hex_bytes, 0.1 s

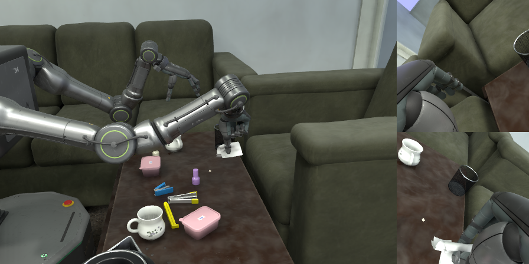R 86 445 982, 1 100 2, 16 -2 99, 0, tips 19 46 147, 20 64 148, 8 54 75, -12 51 67, -26 50 61. L -80 396 1453, 7 98 17, -97 10 -23, 114, tips 18 13 147, 25 -124 148, 5 -125 149, -15 -125 145, -33 -123 122. Camera 1064, -1 37 93, 100 3 0

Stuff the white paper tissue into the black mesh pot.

83E9137C27CE7E689FFEA800800800800800800800800800800800800800800800801800800800800800000800800800800800800800800800800800800800800800
